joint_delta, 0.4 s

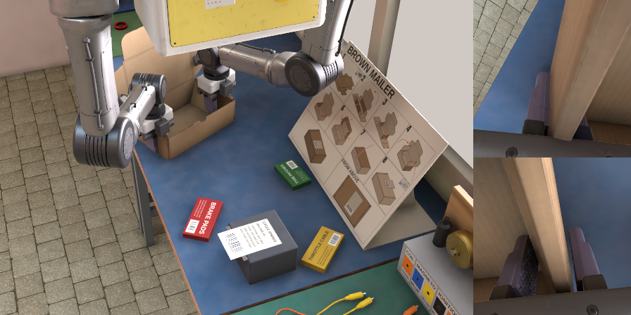R joints 4 2 -26 77 4 -79 1, 382 -99 892, 0 1 -100, 41 -91 0, 34. L joints -8 5 -28 89 0 -79 53, 288 102 885, 0 0 -100, 41 -91 0, 9. Torso joints 668. Base. Camera -941 334 1916, 71 -26 -66, -35 -94 0

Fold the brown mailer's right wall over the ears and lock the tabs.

R506503503489504502495466 L499501501502500500501491
